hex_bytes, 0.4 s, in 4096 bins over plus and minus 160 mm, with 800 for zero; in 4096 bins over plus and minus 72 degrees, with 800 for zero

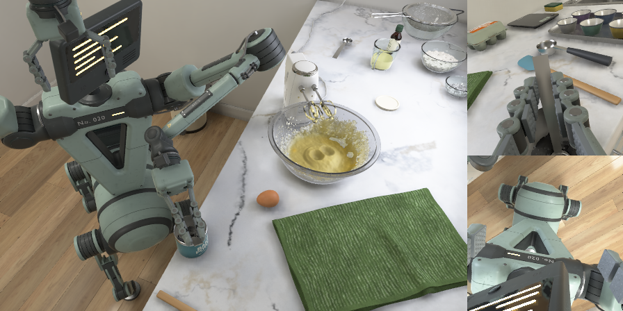R -317 416 604, 0 100 0, -92 0 -39, 116. L -81 623 369, 39 22 -90, -92 0 -39, 15. Camera 720, 0 73 69, 100 0 0

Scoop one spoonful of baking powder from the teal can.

8008008008008008000007DE7F48528006A57FCFF1
